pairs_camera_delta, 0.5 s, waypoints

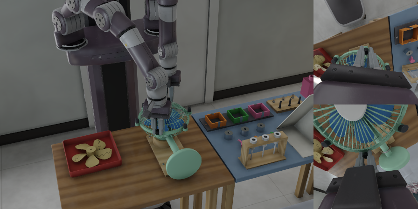R 5 95 1465, 3 82 56, 98 10 -19, 14. L 49 -28 1640, 3 82 57, 98 9 -18, 14. Base. Camera 1792, -3 -83 -56

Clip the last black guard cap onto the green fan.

R: position x=-1 y=+11 z=+8 rotation rx=-0.1 ry=+0.1 rz=-0.1 grip=-14 | L: position x=+0 y=+7 z=+6 rotation rx=+0.1 ry=+0.0 rz=+0.0 grip=-14 | base forward=+0 left=+0 turn_left=+0.0
